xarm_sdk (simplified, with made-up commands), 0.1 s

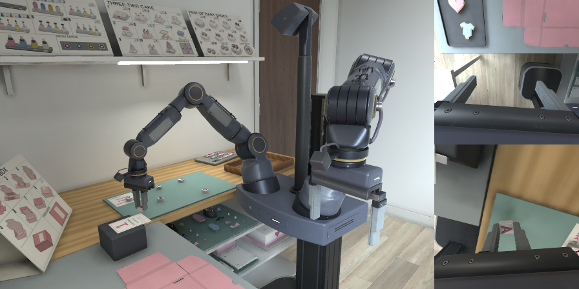R 543 -290 853, 0 0 -100, 44 -90 0, 25. L 421 464 1051, 0 0 -100, 0 -100 0, 110. Base. Camera 902 755 1339, -55 -80 -23, -82 58 -4
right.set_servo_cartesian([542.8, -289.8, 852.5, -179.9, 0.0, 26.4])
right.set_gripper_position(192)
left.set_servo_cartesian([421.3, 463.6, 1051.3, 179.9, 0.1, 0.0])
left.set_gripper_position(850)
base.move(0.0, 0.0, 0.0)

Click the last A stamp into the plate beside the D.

right.set_servo_cartesian([512.0, -308.8, 879.2, -179.9, 0.1, 25.9])
right.set_gripper_position(0)
left.set_servo_cartesian([421.1, 463.6, 1051.4, 179.9, 0.1, 0.0])
base.move(-0.1, 0.0, 0.0)
